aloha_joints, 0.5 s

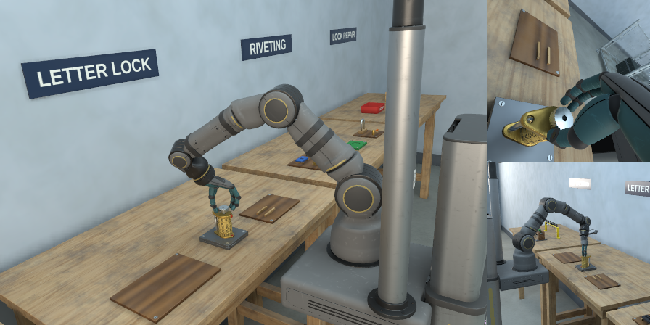R joints -16 35 -4 87 -22 87 143, 460 5 103, 1 0 -100, -57 -82 0, 36, tips 13 15 104, 20 63 105, 6 64 105. Torso joints 567. Base. Camera -214 835 595, 55 -77 -32, -83 -56 -7
[-0.272, 0.604, -0.076, 1.515, -0.389, 1.516, 2.498, 0.45, 0.013, 0.015, 0.104, 0.020, 0.063, 0.105, 0.006, 0.064, 0.105, 0.567, 0.000, 0.000, 0.000]

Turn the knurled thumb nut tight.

[-0.224, 0.203, 0.022, 2.108, -0.906, 0.792, 1.839, 0.45, 0.013, 0.015, 0.105, 0.020, 0.063, 0.105, 0.005, 0.063, 0.105, 0.566, 0.000, 0.000, 0.000]
